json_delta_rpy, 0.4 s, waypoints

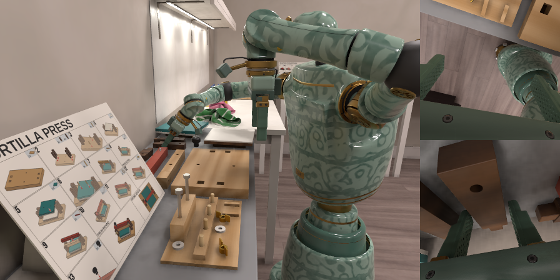R 617 -299 22, 54 -21 -81, 36 93 0, 47. L 439 285 224, -1 0 -100, -26 -96 0, 110. Base. Camera 692 919 397, -20 -94 -29, -98 21 -1

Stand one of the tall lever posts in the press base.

{"right": {"position": {"x": 2.6, "y": -0.7, "z": -4.5}, "rotation": {"roll": 0.1, "pitch": 0.5, "yaw": 0.6}}, "left": {"position": {"x": 0.2, "y": -0.3, "z": -0.2}}}
